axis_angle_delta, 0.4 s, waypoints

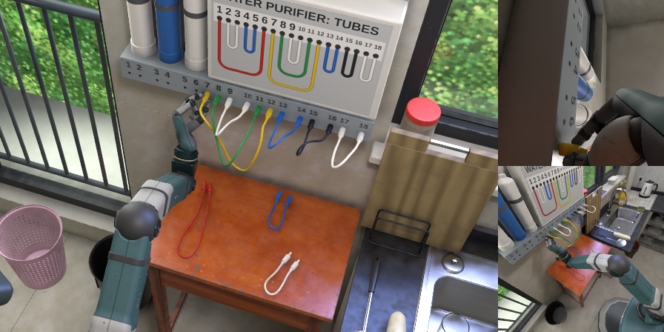R 755 97 425, 79 -38 48, -15 65 74, 2, tips 15 35 123, 16 60 125, 7 45 63. Base. Camera -333 -455 1649, 59 22 -78, 40 -91 4

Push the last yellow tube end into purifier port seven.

position: -0.1 -0.1 -0.2; rotation: -0.40 0.91 0.08 0.3; gripper: 1.3; thumb: -0.1 -0.8 0.0; index: -0.1 0.7 0.0; middle: 0.0 -0.1 0.5
base: 0.0 0.0 0.0
